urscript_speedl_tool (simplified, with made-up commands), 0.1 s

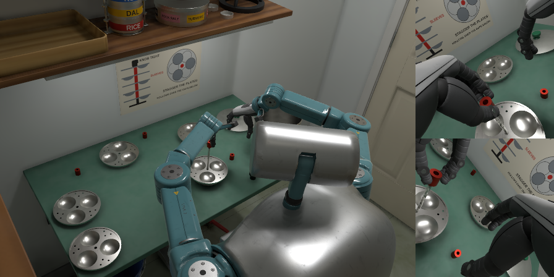R 174 860 1148, 0 100 0, -79 0 61, 70, tips 15 5 124, 21 89 126, 4 89 125. L 63 867 1080, 27 94 19, 45 5 -89, 14, tips 16 -32 125, 21 -60 125, 4 -62 126. Base. Camera 1042, 4 62 78, 100 -6 0

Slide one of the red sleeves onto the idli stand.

right: speedl(in_tool([0.000, 0.000, 0.000, 0.00, 0.00, 0.00]), a=5)
right: rq_move(70)
right: set_thumb([0.000, 0.000, 0.000])
right: set_index([0.000, 0.000, 0.000])
right: set_middle([0.000, 0.000, 0.000])
left: speedl(in_tool([-0.010, 0.002, 0.030, 0.00, 0.00, 0.00]), a=5)
left: rq_move(224)
left: set_thumb([0.000, 0.000, 0.000])
left: set_index([0.000, 0.000, 0.000])
left: set_middle([0.000, 0.000, 0.000])
set_base([0.000, 0.000, 0.00])
